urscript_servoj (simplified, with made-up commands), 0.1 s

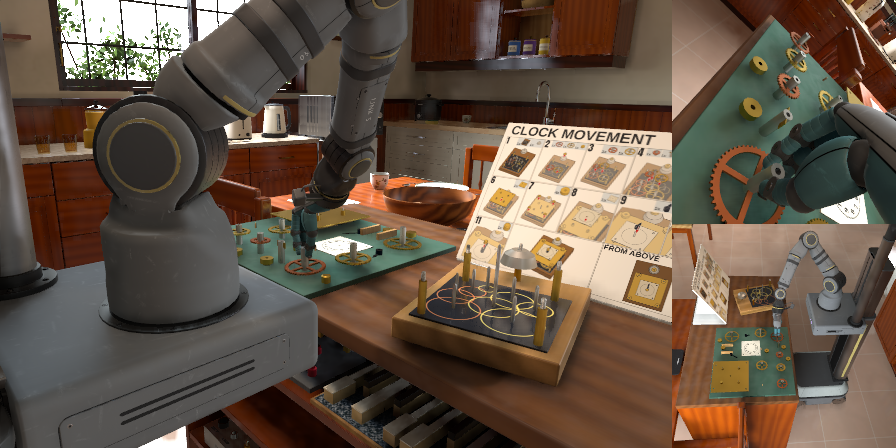R joints 45 43 60 128 6 15 -80, 380 176 52, 1 4 -100, 21 98 4, 5, tips 12 30 105, 20 49 106, 5 46 105. Torso joints 594. Base. Camera -146 -468 323, 66 71 -26, 74 -68 1
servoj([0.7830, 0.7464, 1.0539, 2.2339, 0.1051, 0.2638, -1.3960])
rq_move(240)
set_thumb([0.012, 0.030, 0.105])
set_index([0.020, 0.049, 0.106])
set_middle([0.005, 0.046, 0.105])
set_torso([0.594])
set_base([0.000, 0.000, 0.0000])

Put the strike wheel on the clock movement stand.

servoj([0.8915, 0.6681, 1.1323, 2.1980, 0.1476, 0.3673, -1.3605])
rq_move(255)
set_thumb([0.013, 0.037, 0.103])
set_index([0.019, 0.045, 0.104])
set_middle([0.005, 0.044, 0.104])
set_base([0.000, 0.000, 0.0001])
